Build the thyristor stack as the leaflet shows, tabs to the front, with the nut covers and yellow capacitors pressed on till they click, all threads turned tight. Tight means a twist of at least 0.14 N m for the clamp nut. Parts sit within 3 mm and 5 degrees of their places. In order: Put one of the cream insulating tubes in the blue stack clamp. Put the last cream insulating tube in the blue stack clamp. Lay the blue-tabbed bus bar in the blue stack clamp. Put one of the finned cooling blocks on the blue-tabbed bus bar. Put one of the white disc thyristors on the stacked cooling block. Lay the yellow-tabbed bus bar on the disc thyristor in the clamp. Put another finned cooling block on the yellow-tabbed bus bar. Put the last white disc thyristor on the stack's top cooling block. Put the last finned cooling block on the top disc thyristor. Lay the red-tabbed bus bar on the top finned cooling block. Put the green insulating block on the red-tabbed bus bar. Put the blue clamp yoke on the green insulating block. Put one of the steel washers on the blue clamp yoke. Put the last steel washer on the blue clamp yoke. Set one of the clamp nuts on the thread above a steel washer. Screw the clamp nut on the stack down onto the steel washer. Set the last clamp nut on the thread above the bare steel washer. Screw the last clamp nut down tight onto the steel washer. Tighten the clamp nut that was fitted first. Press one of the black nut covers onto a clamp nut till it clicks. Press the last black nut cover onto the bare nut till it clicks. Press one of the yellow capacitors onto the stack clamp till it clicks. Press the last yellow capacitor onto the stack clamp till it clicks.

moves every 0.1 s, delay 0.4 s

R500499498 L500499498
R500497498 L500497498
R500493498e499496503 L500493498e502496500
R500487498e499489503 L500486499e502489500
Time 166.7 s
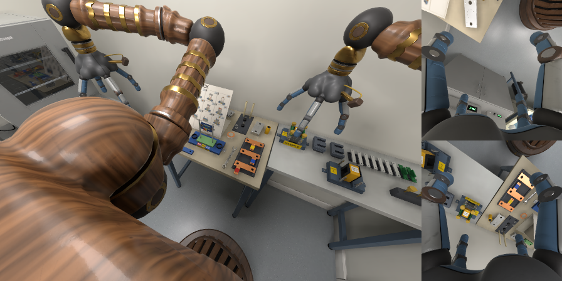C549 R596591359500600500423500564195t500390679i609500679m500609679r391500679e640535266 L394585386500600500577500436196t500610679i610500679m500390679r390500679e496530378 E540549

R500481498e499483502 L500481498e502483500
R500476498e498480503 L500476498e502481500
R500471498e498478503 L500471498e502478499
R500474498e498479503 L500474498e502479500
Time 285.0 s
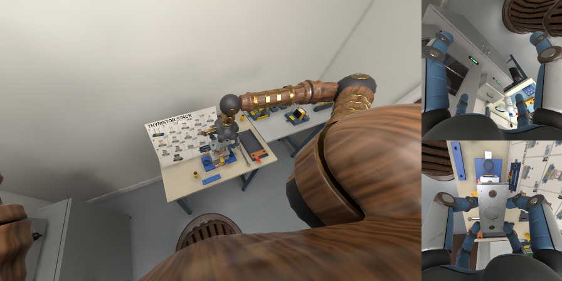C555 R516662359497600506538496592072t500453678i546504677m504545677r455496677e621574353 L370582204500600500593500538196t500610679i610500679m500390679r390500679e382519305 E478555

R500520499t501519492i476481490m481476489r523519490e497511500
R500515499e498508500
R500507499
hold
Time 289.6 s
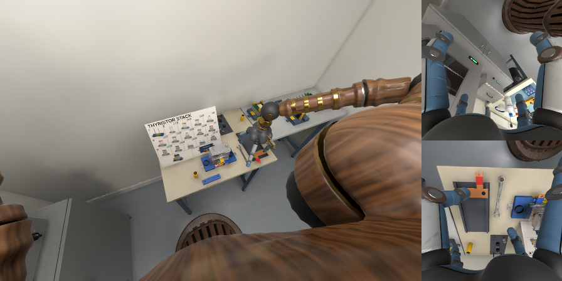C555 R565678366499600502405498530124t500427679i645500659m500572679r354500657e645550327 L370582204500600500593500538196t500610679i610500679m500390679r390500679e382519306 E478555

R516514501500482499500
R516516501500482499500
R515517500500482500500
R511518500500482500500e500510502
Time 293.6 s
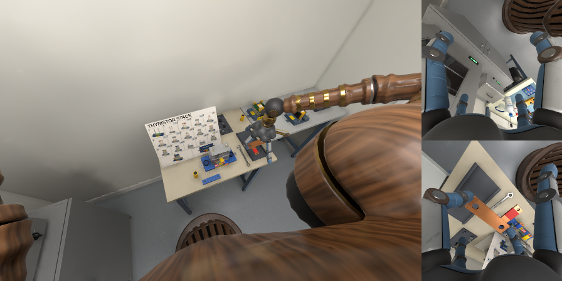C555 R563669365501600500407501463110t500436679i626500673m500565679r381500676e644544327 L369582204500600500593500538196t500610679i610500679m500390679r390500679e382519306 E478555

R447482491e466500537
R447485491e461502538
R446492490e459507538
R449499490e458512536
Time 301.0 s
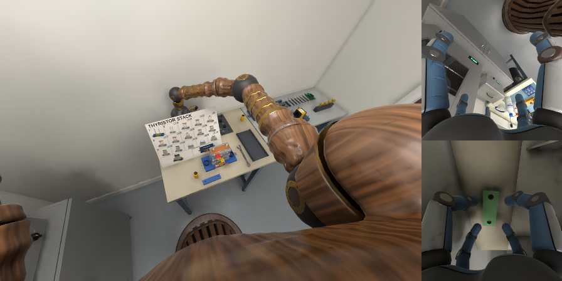C555 R449697421499600502457502410082t500448679i551500678m500551678r449500678e536585374 L370583203500600500593500538196t500610679i610500679m500390679r390500679e382519305 E478555

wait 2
R501511501
R501523502
R501524501
R501515500
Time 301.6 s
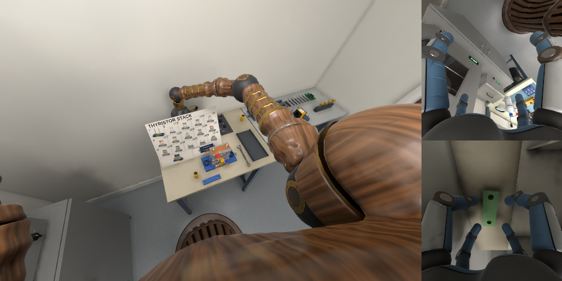C555 R450697421499600502457502410082t500448679i551500678m500551678r449500678e536585374 L370583203500600500593500538196t500610679i610500679m500390679r390500679e382519305 E478555

R501506499
R501501499
hold
hold
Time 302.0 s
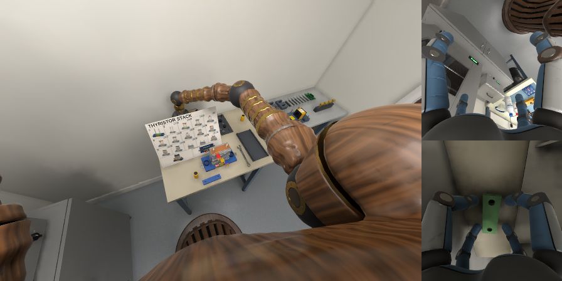C555 R450706422499600502457501410082t500448679i551500678m500551678r449500678e533592372 L370583203500600500593500538196t500610679i610500679m500390679r390500679e382519305 E478555

Rt500503500i498500500m500498500r502500500
Rt500508500i493500500m500493500r507500500
Rt500512500i489500500m500489500r511500500
Rt500512500i489500500m500489500r511500500
Rt500512500i489500500m500489500r511500500
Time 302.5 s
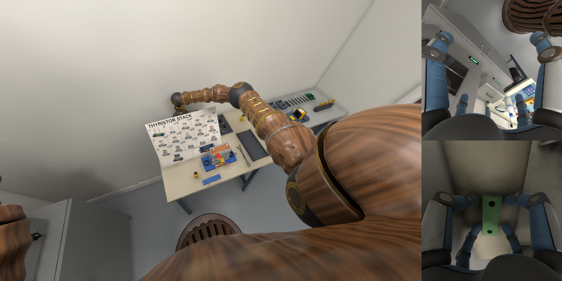C555 R449706422499600502457502410082t500449679i551500678m500551678r449500678e532592372 L370583203500600500593500538196t500610679i610500679m500390679r390500679e382519305 E478555

Rt500509500i501500500m500489500r498500500
Rt500503498i495499498m500496498r504500498
Rt500507495i486498494m499488494r513501495
Rt500513493i478497491m499481490r521501491
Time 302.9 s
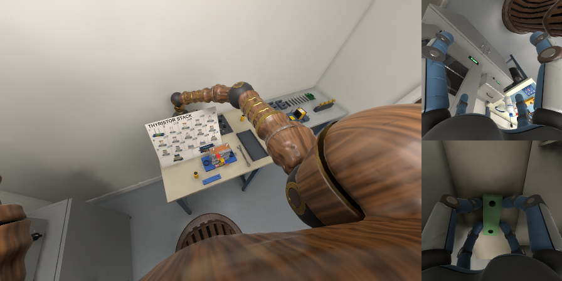C555 R449706422499600502457502410059t500461679i541500679m500540679r459500679e533592372 L370583203500600500593500538196t500610679i610500679m500390679r390500679e382519305 E478555

Rt500514493i478497491m499481491r521501491
R501496499t500514494i480497492r518503493
R502483498i480495492m497483492r513505496e500490503
R502468497t500510496i482498493m498483493r513505495e505480506
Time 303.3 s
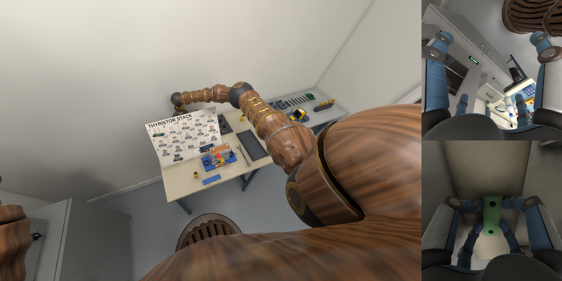C555 R449706422499600502457502410054t500463678i539502678m501537678r461499678e532592372 L370583203500600500593500538196t500610679i610500679m500390679r390500679e382519305 E478555

R502454498m497485494r513505494e508474508
R502446497e511470507
R502443497e509470506
R502442497e509469504
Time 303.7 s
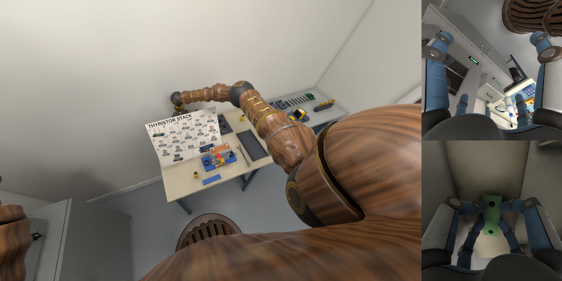C555 R450702422499600503457502410045t500468676i534504677m503533676r467495676e535587373 L370583203500600500593500538196t500610679i610500679m500390679r390500679e382519305 E478555

R502443496e505471504
R502443497e506472502
R502444496e505472500
R503443496e504470500
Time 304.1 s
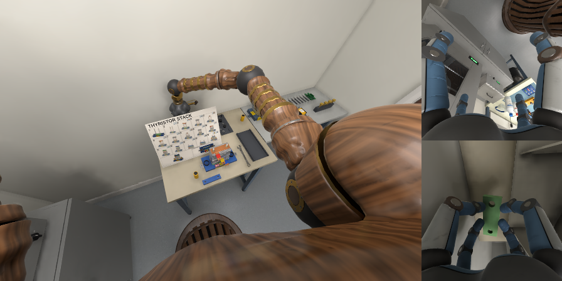C555 R450679421499600503457502410043t500468677i533505676m504531676r467494677e541572376 L370583203500600500593500538196t500610679i610500679m500390679r390500679e382519305 E478555

R508446491e510471499
R514449485499499500500e516474499
R524458478e526475498
R533470470499499500500e537479496
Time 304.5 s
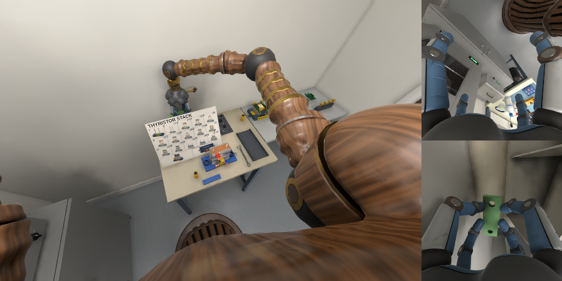C555 R450655420499600503457502410043t500468677i533505676m504531676r467494677e546558377 L370583203500600500593500538196t500610679i610500679m500390679r390500679e382519305 E478555

R540484465e541485495
R542495463499499500500e541491494
R542503463e540496493
R541509463499499500500e540498491
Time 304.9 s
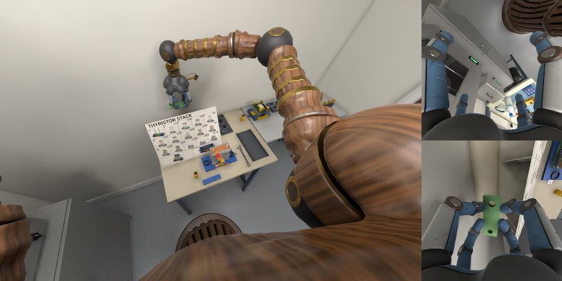C555 R458635412499600503458502409043t500468677i533505676m504531676r467494677e559546376 L370583203500600500593500538196t500610679i610500679m500390679r390500679e382519305 E478555

R541513463e538500490
R541515463499499499500e536503490
R540518463e536504489
R539520463499499500500e534507488
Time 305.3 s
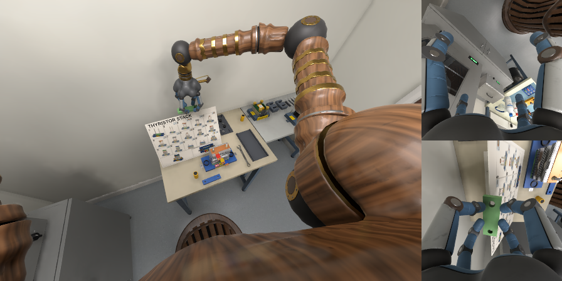C555 R475634397498600503459502409043t500468677i533505676m504531676r467494677e578541372 L370583204500600500593500538196t500610679i610500679m500390679r390500679e382519305 E478555

R539520464e533508487
R538521465499499500500e533507486
R538523466e529510486
R536523467499499499500e529510486
